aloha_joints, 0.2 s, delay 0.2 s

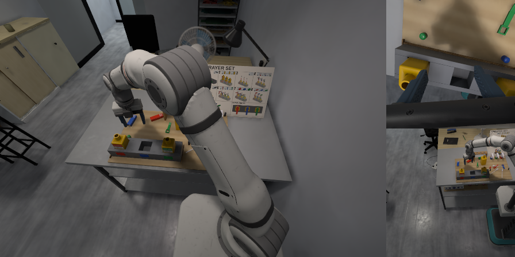R joints -52 36 84 2 59 32, 430 481 954, -2 2 -100, 33 -94 -2, 73. Torso joints 463. Base. Camera -1 158 1489, 62 7 -78, 11 -99 0
[-0.906, 0.635, 1.468, 0.029, 1.033, 0.551, 0.66, 0.463, 0.000, 0.000, 0.000]

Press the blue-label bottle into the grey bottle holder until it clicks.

[-0.710, 0.589, 1.562, -0.005, 1.010, -0.027, 0.66, 0.463, 0.000, 0.000, 0.000]
